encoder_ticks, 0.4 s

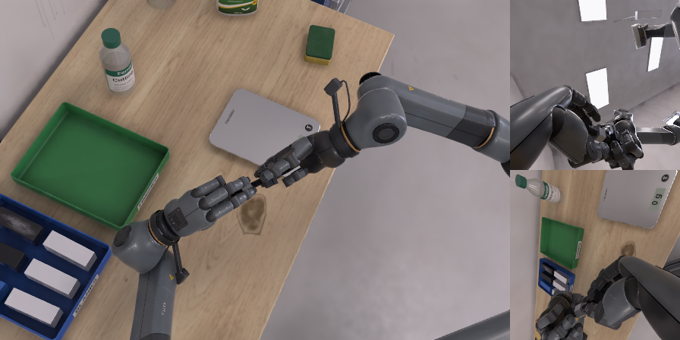R joints 72 31 -49 88 -86 63 -53, 487 207 270, -24 96 -12, 41 -2 -91, 7, tips 16 37 122, 25 61 124, 6 61 124, -14 43 57. L joints 20 86 -44 101 33 87 39, 472 256 266, 22 -97 1, 26 5 -97, 35, tips 17 -21 123, 26 -72 125, 6 -73 124, -13 -40 64. Torso joints 655. Camera 88 456 1223, 39 -22 -89, -35 -93 8
2872,2400,1494,3053,1070,2759,1447,7,16,37,122,25,61,124,6,61,124,-14,43,57,2275,3024,1542,3201,2424,3042,2486,35,17,-21,123,26,-72,125,6,-73,124,-13,-40,64,655

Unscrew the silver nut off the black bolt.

2928,2255,1486,2726,1378,3054,1610,0,20,58,113,24,48,119,6,51,119,-13,43,57,2406,2935,1577,3013,2106,3217,2172,35,17,-21,123,25,-72,124,6,-73,124,-13,-40,66,656
